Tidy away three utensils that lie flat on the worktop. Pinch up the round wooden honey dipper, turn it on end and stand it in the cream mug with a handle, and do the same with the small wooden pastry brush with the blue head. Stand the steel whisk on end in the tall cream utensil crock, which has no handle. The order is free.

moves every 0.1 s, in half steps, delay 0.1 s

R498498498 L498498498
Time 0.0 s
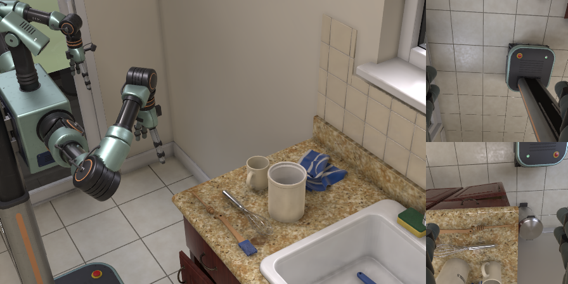C535 R436758619500600500449500586126t500425646i512574647m488574647e408736554 L351782775500600500551500414126t500575645i512426647m488426647e273709784

hold
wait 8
R498494500e500496500 L498494500
R498484500e500486500 L498484500e498488502
R496468499e500472500 L498470498e498474502
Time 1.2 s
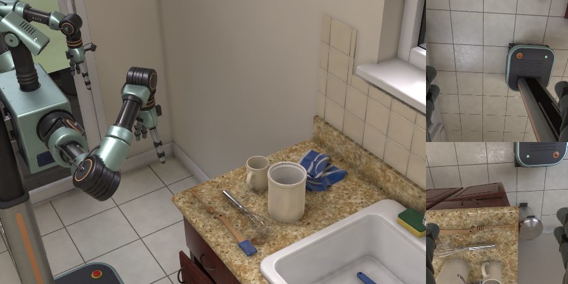C535 R436758619500600500449500586126t500425646i512574647m488574647e408736554 L351782775500600500551500414126t500575645i512426647m488426647e273708783

R496456499e485440497 L498456498e500458498
R498444498e462402495 L498444498e500442488
R498448500e473416497 L496450499e500446492
R496452501e492444500 L496454499e502454498
R498454500e498452500 L500454500e500454500
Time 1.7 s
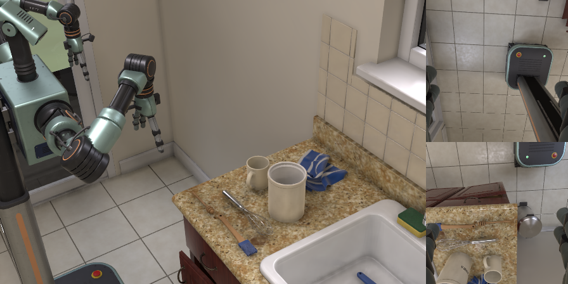C535 R436747618500600500449500586126t500425646i512574647m488574647e403719553 L351771775500600500551500414126t500575645i512426647m488426647e273697782

R500454500e500456500 L500454500e500456500
R500456500e502460500 L498456500e500458502
R498458498e504464499 L498458498e500460502
R496458499e502464500 L498458498e500460500
R496456499e502462500 L498458498e500460500
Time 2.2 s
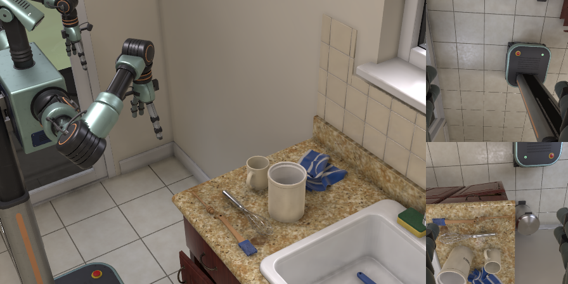C535 R436736619500600500449500586126t500425646i512574647m488574647e403707553 L351759775500600500551500414126t500575645i512426647m488426647e273685782

R498464498e521490502 L498464498e500468508
R498478498e540524505 L498478498e500482512
Re527524505
hold
R498498498
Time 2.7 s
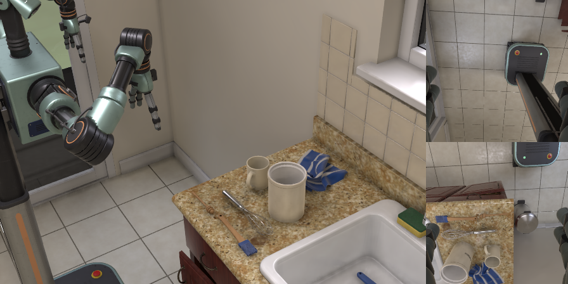C535 R436728619500600500449500586126t500425646i512574647m488574647e408706554 L351752775500600500551500414126t500575645i512426647m488426647e273679784

hold
hold
R515516515509502502500t500507500i500493500m500493500
R541534535515506505500t500512500i500488500m500488500
R562552549522510508500t500511500i500489500m500489500
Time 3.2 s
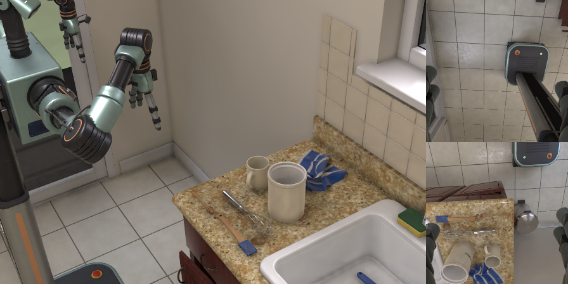C535 R437729620500600502450498586126t500427646i512572647m488572647e409707554 L350752775500600500551500414126t500575645i512426647m488426647e273679783

R567560553526512509500t500509499i500490499m500490499
R572570560532512510500t500507500i500489500m500489500
R576578559534514508500t500506500i500489500m500489500
R574582557536516506500t500506500i500488500m500488500
R570588558540516505500t500506499i500489496m500489496
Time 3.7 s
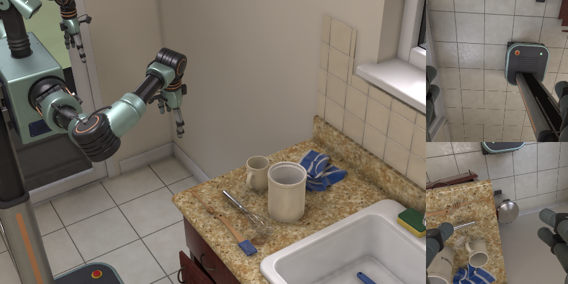C535 R455747634492596526460473588093t500442646i512553647m488553647e413706557 L351752775500600500551500414126t500575645i512426647m488426647e273679783

R563590551540518505500t500507500i500489492m500489492
R556590547539520503500t500508500i500487485m500487485
R544586539537520501500t500509497i500488488m500488488
R537586532533522500500t500509493i500489492m500489492e512510508
R528582531532524498500t500509489i500490497m500490497e518482519
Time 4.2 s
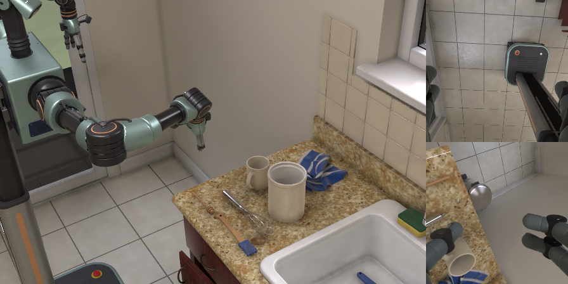C535 R471770648494581558475443578061t500454645i512532633m488532633e417713558 L351752775500600500551500414126t500575645i512426647m488426647e273679783

R521566523524524498500t500512487i500488499m500488499e512494510
R511550516518522497500t500511491i500495500m500495500e500528498
R507542513516518497500t500508495i500495500m500495500e500520498
R502540512518518497500t500506499e512494510
R502542510513520495500t500505500e514488512
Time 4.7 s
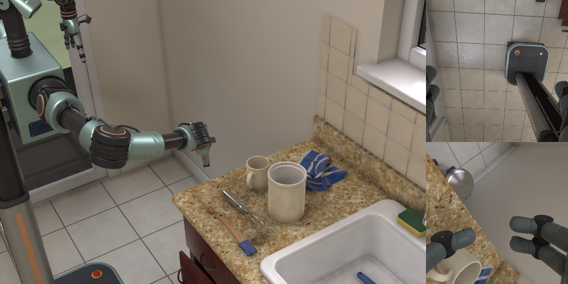C535 R476787654507567574489427568032t500471630i512520631m488520631e419715560 L351752775500600500551500414126t500575645i512426647m488426647e273679783

R494540509509526496500t500508500e500516498
R488536512510528498500e490532490
R486526511510524498500t500503500e497518496
R489518504504516499500t500501499i500498499m500498499e505500503
R494508499500508500500t500502500i500499500m500499500e505494503
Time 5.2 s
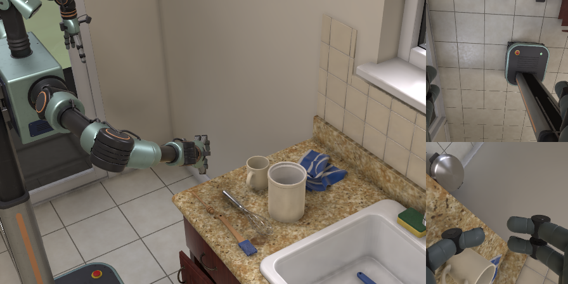C535 R475797657525559577501420560021t500479630i512518630m488518630e420718560 L351752775500600500551500414126t500575645i512426647m488426647e273679783

Rt500502499i500498500m500498500e502498502
Rt500500501i500501500m500501500
Rt500501500i500501500m500501500
R494506499500506500500
R487518498500518502500
